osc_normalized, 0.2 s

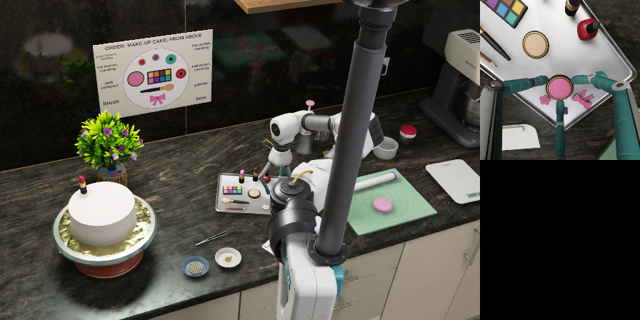R -36 -763 977, 0 0 -100, -98 -19 0, 46, tips 0 -30 199, 25 15 199, -25 15 199. Base. Camera 244 844 2395, -7 -78 -62, -100 5 5

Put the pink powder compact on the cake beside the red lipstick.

[0.046, 0.023, 0.007, 0.001, -0.001, 0.014, 0.64, 0.000, 0.000, 0.000, 0.000, 0.000, 0.000, 0.000, 0.000, 0.000, 0.000, 0.000, 0.000]
